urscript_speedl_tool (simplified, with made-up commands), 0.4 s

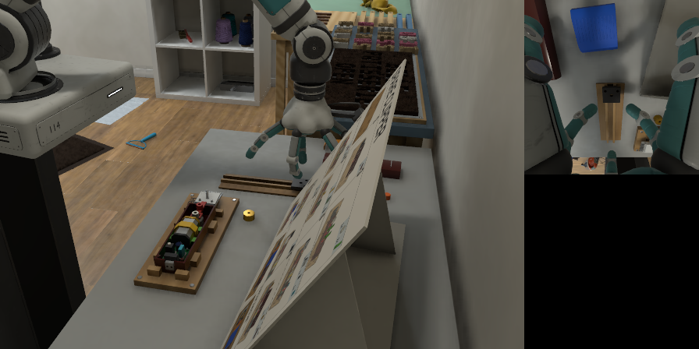R 87 501 914, 0 100 0, -92 0 -40, 158, tips 0 -119 127, 112 -36 129, 19 26 146, -67 93 131, -31 -10 147. Base. Camera 1364, 0 50 87, 100 0 0

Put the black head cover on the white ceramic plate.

speedl(in_tool([0.000, 0.001, 0.069, 0.00, 0.00, 0.00]), a=5)
rq_move(0)
set_thumb([0.000, 0.000, 0.000])
set_index([0.000, 0.000, 0.000])
set_middle([0.000, 0.000, 0.000])
set_ring([0.000, 0.000, 0.000])
set_little([0.000, 0.000, 0.000])
set_base([0.000, 0.000, 0.000])
